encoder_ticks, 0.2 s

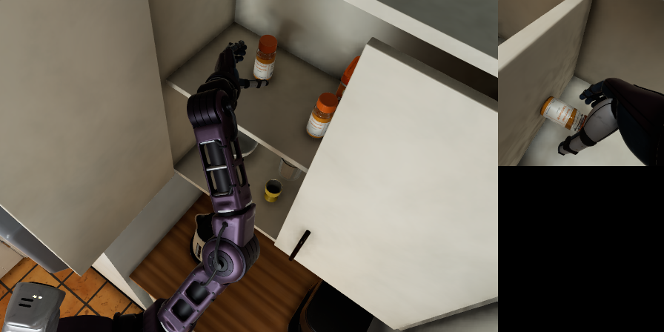R joints -15 143 45 58 90 -63 -45, 510 -422 1784, 40 -85 -33, 91 42 0, 74, tips 13 -4 105, 18 82 106, 3 82 105, -11 83 102, -23 81 89. Torso joints 928. Camera -51 -267 2359, 49 -17 -86, -17 -98 9
1875,3675,2564,2703,3076,1327,1533,74,13,-4,105,18,82,106,3,82,105,-11,83,102,-23,81,89,928

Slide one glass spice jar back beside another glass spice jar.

1841,3684,2578,2676,3081,1358,1512,74,13,-4,105,18,82,106,3,82,105,-11,83,102,-23,82,89,927
